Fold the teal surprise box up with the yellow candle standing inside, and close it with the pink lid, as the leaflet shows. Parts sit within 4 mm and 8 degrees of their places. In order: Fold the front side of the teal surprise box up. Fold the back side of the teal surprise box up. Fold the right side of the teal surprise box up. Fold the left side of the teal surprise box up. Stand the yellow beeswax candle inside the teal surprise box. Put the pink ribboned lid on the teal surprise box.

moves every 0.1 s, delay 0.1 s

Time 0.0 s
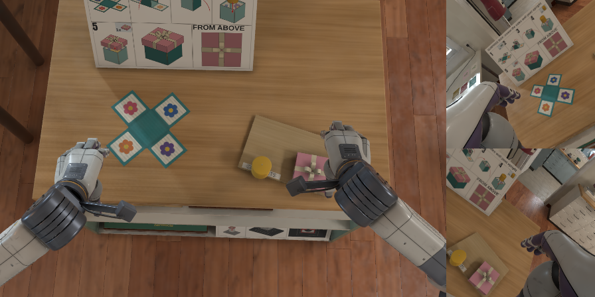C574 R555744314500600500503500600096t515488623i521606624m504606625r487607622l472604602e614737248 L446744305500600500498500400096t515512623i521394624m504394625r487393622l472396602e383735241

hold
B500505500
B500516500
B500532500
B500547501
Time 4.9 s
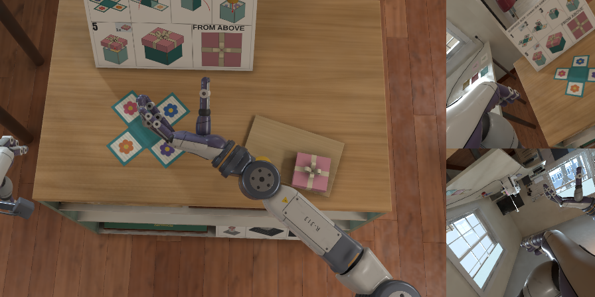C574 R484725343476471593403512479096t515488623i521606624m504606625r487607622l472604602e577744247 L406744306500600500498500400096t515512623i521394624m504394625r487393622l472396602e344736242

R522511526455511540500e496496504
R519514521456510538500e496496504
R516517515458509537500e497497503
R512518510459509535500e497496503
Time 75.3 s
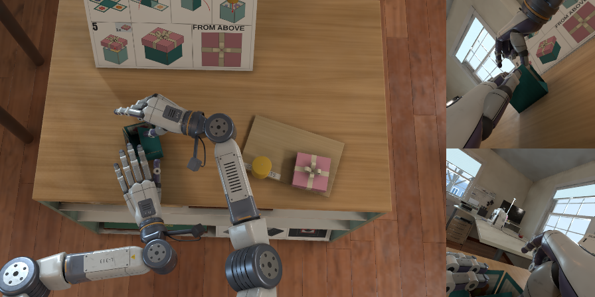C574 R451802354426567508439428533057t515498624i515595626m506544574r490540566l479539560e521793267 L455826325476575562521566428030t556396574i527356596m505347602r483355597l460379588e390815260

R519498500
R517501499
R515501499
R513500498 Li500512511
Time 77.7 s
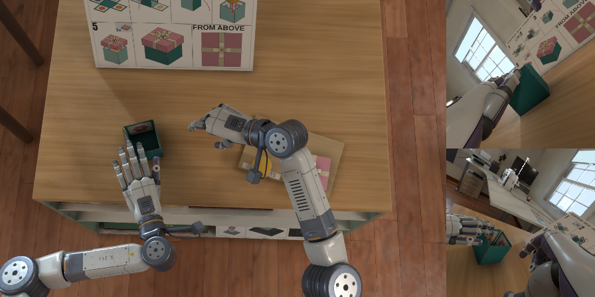C574 R497794342462592508418462543039t515510624i515585626m506543574r490540566l479539560e561784259 L455825326476575562521566428028t556396574i527359600m505347602r483355597l460379588e390814261

R546506483496504481500 L497482495e496488504
R545507483496504481500 L493475488497502500500i500506504
R545508482496504482500 L485473476495507499500i500496496
R543512483496503484500 L478478466492512498500i500492493
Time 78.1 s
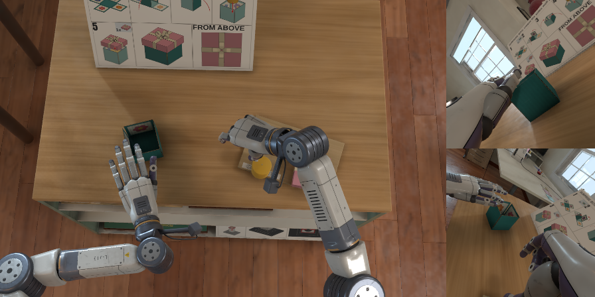C574 R515797335486599504414486549042t515508624i515585626m506544574r490540566l478539560e571779253 L453818323477577560520564425024t556396574i527369608m505347602r483355597l460379588e389810262

R534516487497502489500 L473483460490514497500i500491492
R523519491 L472487458489515497500i500493493e451493481
R512514496 L472489458489516498500e451489478
L472490459489516498500
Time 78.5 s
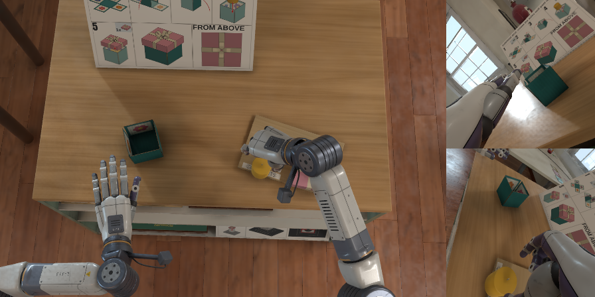C574 R528803330498600501414498551042t515508624i515585626m506544574r490540566l478539560e577778248 L444812308490584553507553416029t556396574i527358598m505347601r483355597l460379587e373808257

R500501500 L471490460489516497500
L472491462489515497500
L477492468491513498500
R500500500 L483494476493510499500
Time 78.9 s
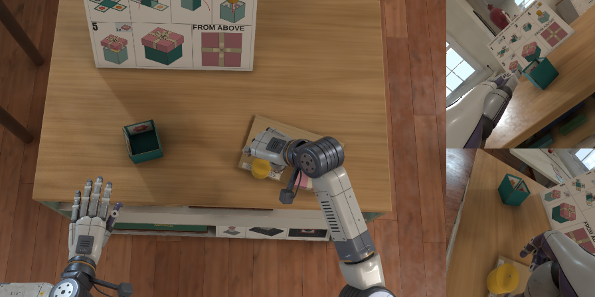C574 R528803330498600501414498551042t515508624i515585626m506544574r490540566l478539560e578779247 L434808293502591542490542410029t556396574i527357597m505347601r483355597l460379587e354804246

L491496487496506499500
L496498495
hold
hold
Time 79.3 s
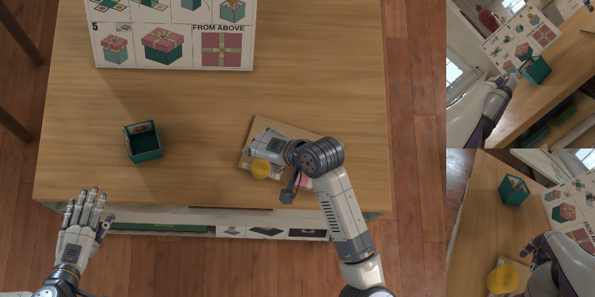C574 R528803330498600501414498551042t515508624i515585626m506544574r490540566l478539560e578779247 L431807288506593537484538409029t556396574i527357597m505347601r483355597l460379587e346801239

hold
hold
R500499499
hold
R500499499
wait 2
R500508500
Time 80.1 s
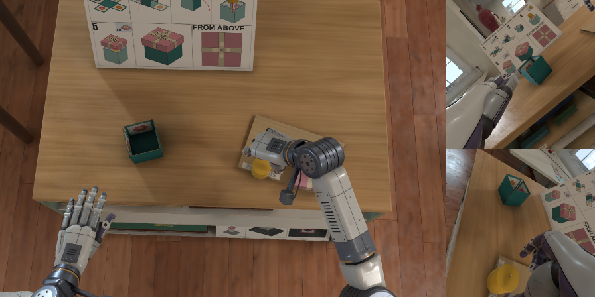C574 R528803330498600501414498551042t515508624i515585626m506544574r490540566l478539560e578779247 L431807288506593537484538409029t556396574i527357597m505347601r483355597l460379587e346801239

R500516499
R500520499e503505498
R500517500
R500511500
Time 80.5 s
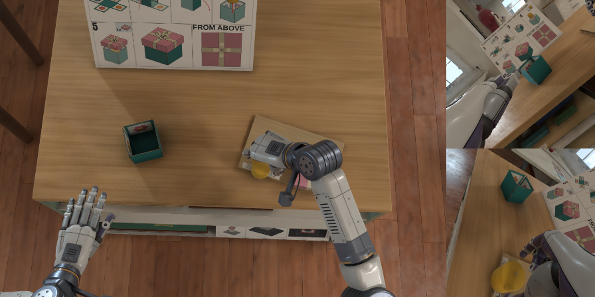C574 R528808330498600501414498551042t515508624i515585626m506544574r490540566l478539560e579781246 L431807288506593537484538409029t556396574i527357597m505347601r483355597l460379587e346801239

R500507500
R500503500
hold
R500500500
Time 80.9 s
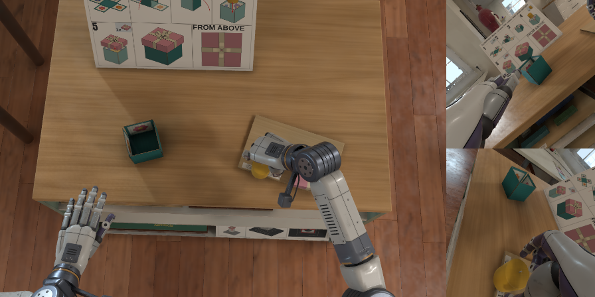C574 R528811330498600501414498551042t515508624i515585626m506544574r490540566l478539560e579782246 L431807288506593537484538409029t556396574i527357597m505347601r483355597l460379587e346801239

Rt500506500i500495500
Rt500512500i500489500
Rt500512500i500489500
Rt500504500i500497500r500500499l500500499
Rt501507499i501494499m500500497r500500497l501500497
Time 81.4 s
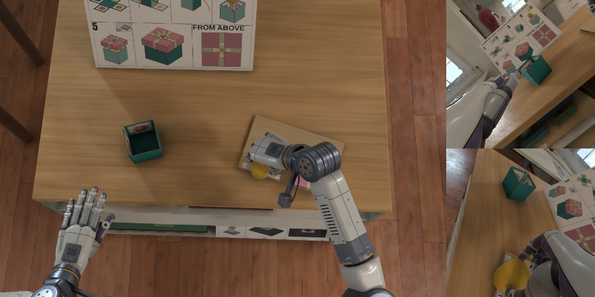C574 R528811330498600501414498551028t515517625i515577626m506544574r490540566l478539560e579782246 L431807288506593537484538409029t556396574i527357597m505347601r483355597l460379587e346801239

Rt501509498i501491498
Rm500500497r500500497l501501497
Rt500510499i501490499m500500497r500500497
Rm500500497r500500497l500500498
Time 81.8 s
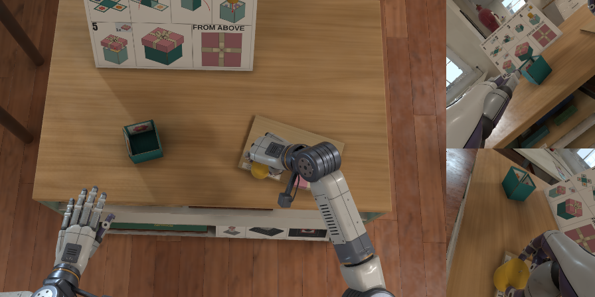C574 R528811330498600501414498551027t515517624i515576625m506544571r490540563l479540556e579782246 L431807288506593537484538409029t556396574i527357597m505347601r483355597l460379587e346801239

Rm500500497r500500497l500500498
hold
Rm500500497r500501497l500501498
R498494500
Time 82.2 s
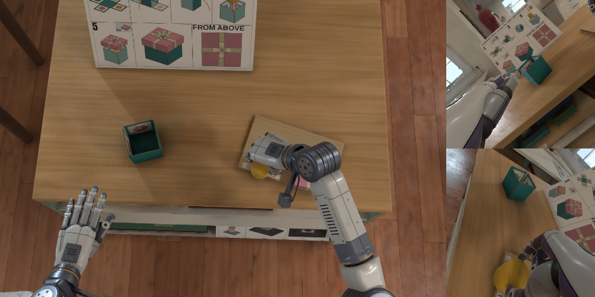C574 R528811330498600501414498551027t515518624i515576626m506544567r490540559l479540554e579782246 L431807288506593537484538409029t556396574i527357597m505347601r483355597l460379587e346801239

R494483501m500500497l500501498
R483473504r500501498l500501498
R466471508
R452475511m500501499r499501499
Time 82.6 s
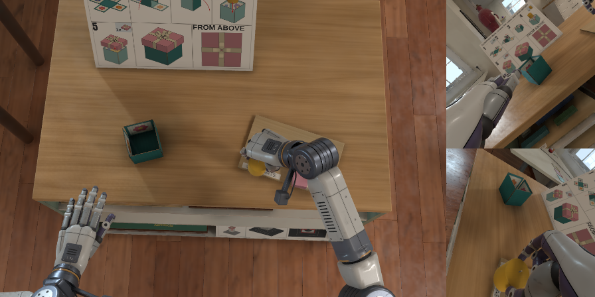C574 R524804331498600501414498551027t515518624i515576626m506544564r490541557l478542551e578780247 L431807288506593537484538409029t556396574i527357597m505347601r483355597l460379587e346801239

R444481512
R442486512e465486523
R441488512r500502500 Le499498500
R441488513500500499500
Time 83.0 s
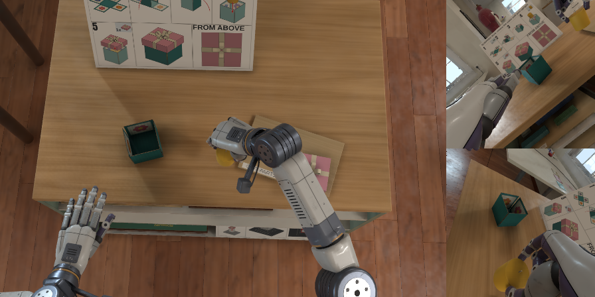C574 R504798335498600501414498551028t515518624i515576626m506545563r490542556l478542551e566775256 L431807288506593537484537409029t556396574i527357597m505347601r483355597l460379587e346801239

R440488513
R440489513
R440489513
R442489513
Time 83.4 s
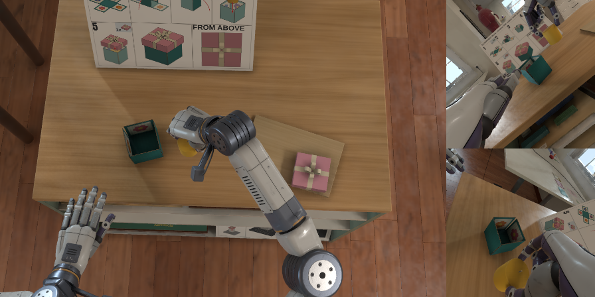C574 R481793340499600500414499551028t515518624i515576626m506545563r490543556l478542551e549770264 L431807288506593537484537409029t556396574i527357597m505347601r483355597l460379587e346800239

R441489513
R447492511
R457497509
R474501506
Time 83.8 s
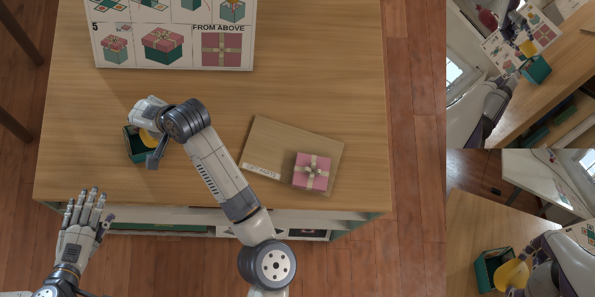C574 R460790344499600500414499551028t515518624i515576626m506545563r490543556l478542551e526765268 L431807288506593537484537409029t556396574i527357597m505347601r483355597l460379587e346800239

R488502503
hold
Rt502510498
hold
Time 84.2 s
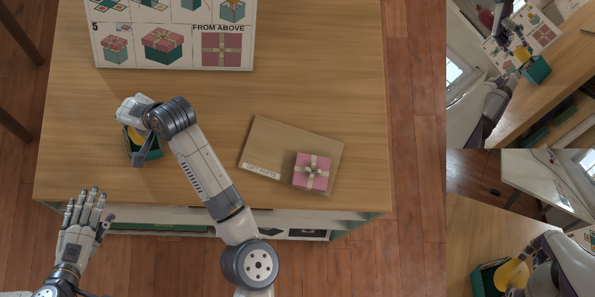C574 R455790345499600501414499551028t515518624i515576626m506545563r490543556l478542551e517764268 L431807288506593537484538409029t556396574i527357597m505347601r483355597l460379587e346800239

R500501500
R500507501
R500516501
R500528501e509513502
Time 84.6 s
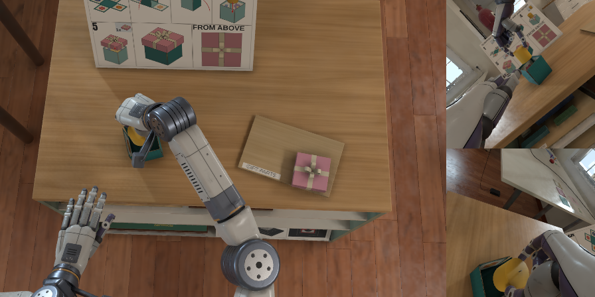C574 R455792346499600501414499551027t516518624i515576626m506545563r490543556l478542551e518765268 L431807288506593537484538409029t556396574i527357597m505347601r483355597l460379587e346800239

R500535501
R500537500
R500534500
R500527499
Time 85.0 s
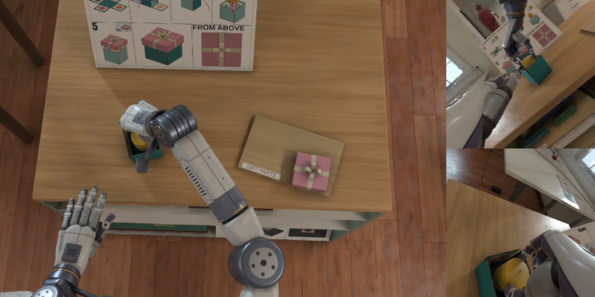C574 R455804346499600501414499551027t516518624i515576626m506545563r490543556l478542551e521771269 L431807288506593537484538409029t556396574i527357597m505347601r483355597l460379587e346801239

R500519500
R500513500
R500508500
R500505500
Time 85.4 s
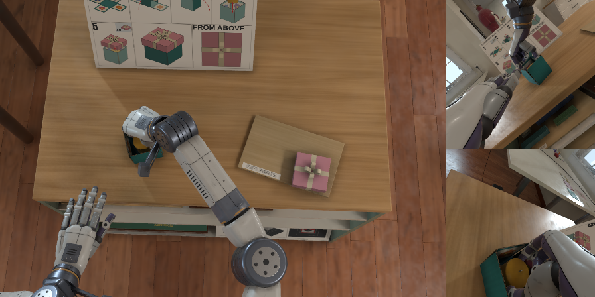C574 R455812346499600501414499551027t516518624i515576626m506545563r490543556l478542551e523776269 L431807288506593537484538409029t556396574i527357597m505347601r483355597l460379587e346800239

Rt499507499i500492499
R500501500t500503500i500497500
Rt500499500i500501500
Rt501497500i501503500
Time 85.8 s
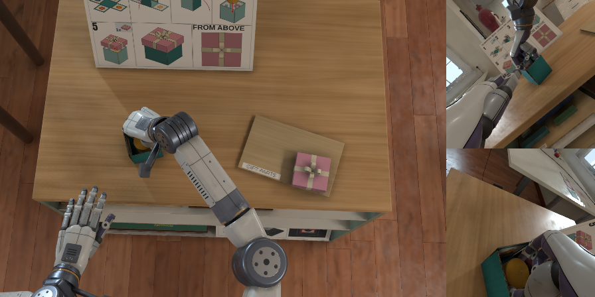C574 R455813346499600501414499551029t516517624i515576626m506545563r490543556l478542551e523777269 L431807288506593537484538409029t556396574i527357597m505347601r483355597l460379587e346800239

Ri500503500
Ri500502500
Rt500499500m500499503r500499502l500499501
Rt499499500m500500506r500498506l501497503
Rm500499507r500499504l501498505
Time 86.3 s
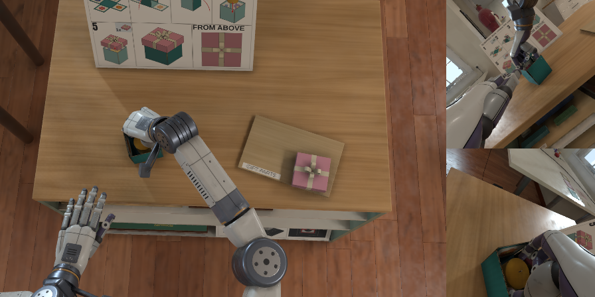C574 R455813346499600501414499551032t516515624i515579626m506544564r490543557l478541551e523777269 L431807288506593537484538409029t556396574i527357597m505347601r483355597l460379587e346801239

Rm500500506r500497504l500499503
Rm500500505r500498504l500500502
Rm500500503r500499504l500500502
R500497500m500500502r500500502
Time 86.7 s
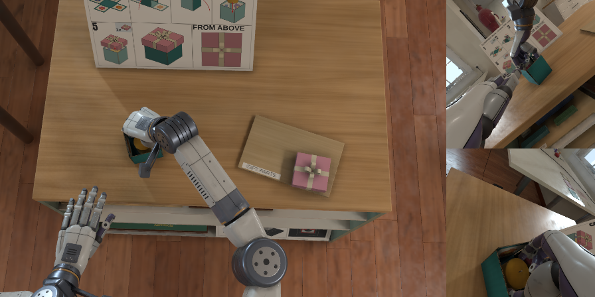C574 R455813346499600501414499551033t516514624i515579626m506544572r490540563l478539556e523777269 L431807288506593537484538409029t556396574i527357597m505347601r483355597l460379587e346801239

R500491500r500500502l501500502
R500482500r500500501
R500474500l500500502
R507470498500502500500
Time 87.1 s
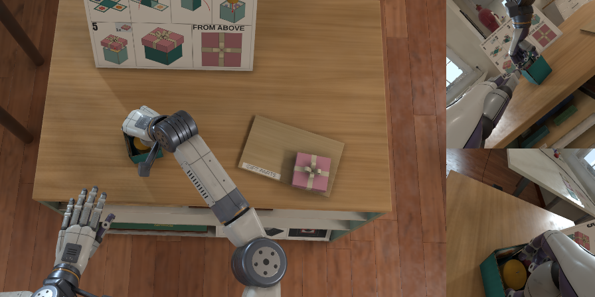C574 R455810346499600501414499551033t516514624i515579626m506544574r490540566l479539558e522775269 L431807288506593537484538409029t556396574i527357597m505347601r483355597l460379587e346800239

R520469497500506500500l500500501e522482498
R536477494500511500500t499488500i499512499
R548488492499516500500t500481501i500520500
R554499491499519500500t500484501
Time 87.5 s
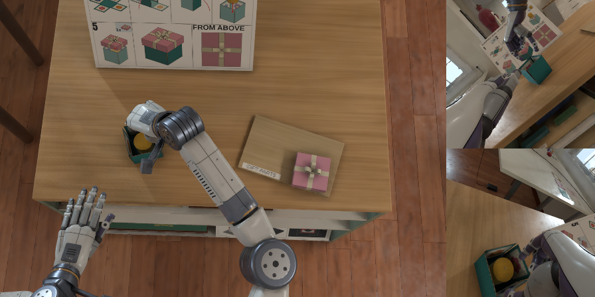C574 R461799345499600501418499557037t515511624i515583626m506544574r490540566l478539559e529769268 L431807288506593537484538409029t556396574i527357597m505347601r483355597l460379587e346800239

R555503491499520500500t500489499i500510499
R555504490500520500500e554499482
R555503490500521500500t500497499e549496480
R556504490499521500500
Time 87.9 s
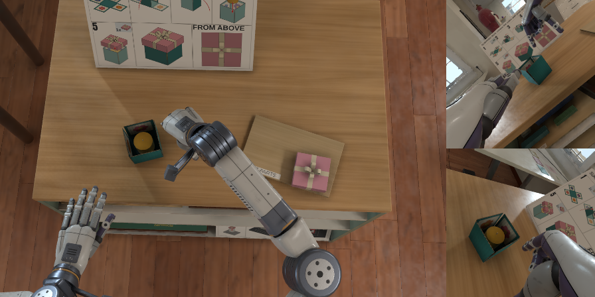C574 R482799341499600501435499576065t515493624i515601625m506544574r490540566l478539559e551770263 L431807288506593537484538409029t556396574i527357597m505347601r483355597l460379587e346800239

R554504491499520500500
R555504491499520500500
R555503490499520500500
R556504490499521500500e532499477
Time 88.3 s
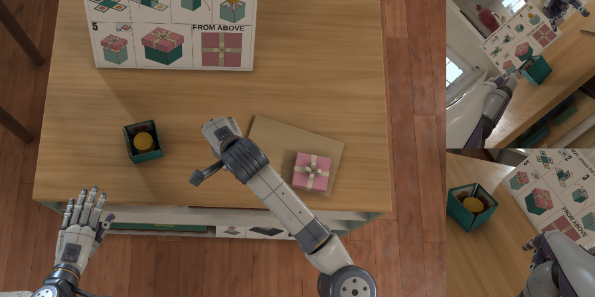C574 R502800338499600501457499590066t515492624i515602625m506544574r490540566l478539559e567770255 L431807288506593537485538409029t556396574i527357597m505347601r483355597l460379587e346801239

R555504491499521499500e530498475
R554504491500521499500e527498476
R555504491500520499500e525500476
R555503490499520500500
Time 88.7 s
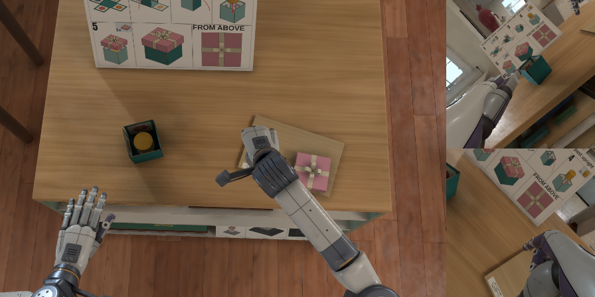C574 R523802334499600500484500599066t515492624i515602625m506544574r490540566l478539559e579769246 L431807288506593537484538409029t556396574i527357597m505347601r483355597l460379587e346801239

R556504490499521500500
R555505491499519500500
R556507491500515499500
R549509491500510500500
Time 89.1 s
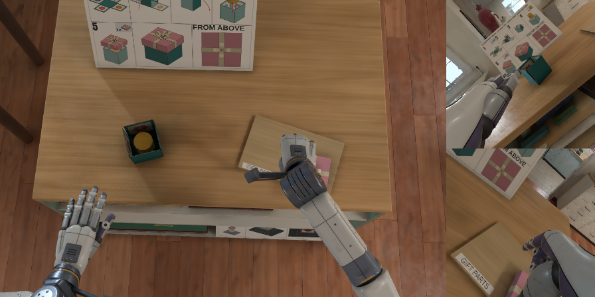C574 R544803331499600500510500599066t515492624i515602625m506544574r490540566l478539559e587770237 L431807288506593537484538409029t556396574i527357597m505347601r483355597l460379587e346800239

R537513493
R521512496
R509508499
R502502500500500499500
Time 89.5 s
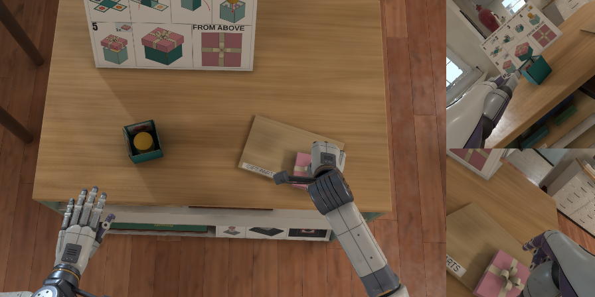C574 R559808328499600500519500598066t515492624i515602625m506544574r490540566l478539559e592773231 L431807288506593537484538409029t556396574i527357597m505347601r483355597l460379587e346800239

hold
R500500500
R500502500e500497500
R499509499e501498498
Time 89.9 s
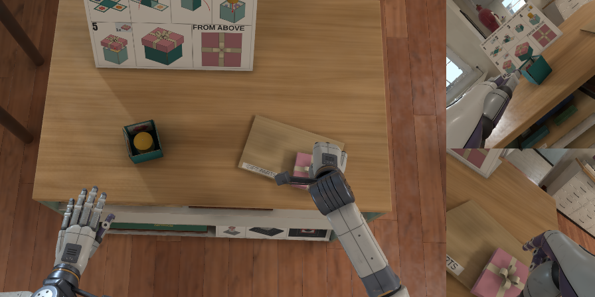C574 R560808328500600500519500598066t515492624i515602625m506544574r490540566l478539559e592773230 L431807288506593537484538409029t556396574i527357597m505347601r483355597l460379587e346800239

R498517499
R499523499
R500522500
R500517500
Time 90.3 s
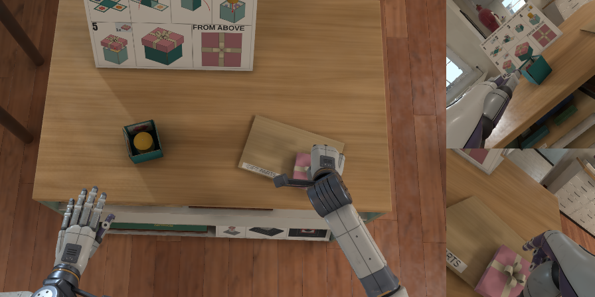C574 R559813328500600500519500598066t515492624i515602625m506544574r490540566l478539559e593774230 L431807288506593537485538409029t556396574i527357597m505347601r483355597l460379587e346801239

R500511500
R499506500
R500502500
hold
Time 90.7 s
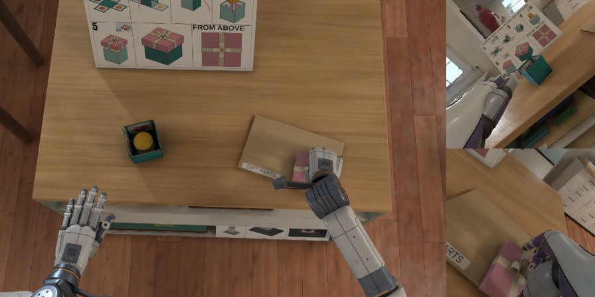C574 R560818328500600500519500598066t515492624i515602625m506544574r490540566l478539559e593776229 L431807288506593537484538409029t556396574i527357597m505347601r483355597l460379587e346801239

Rt500506500i500494500
Ri500489500
Rt500506500i500495500
Ri500499500
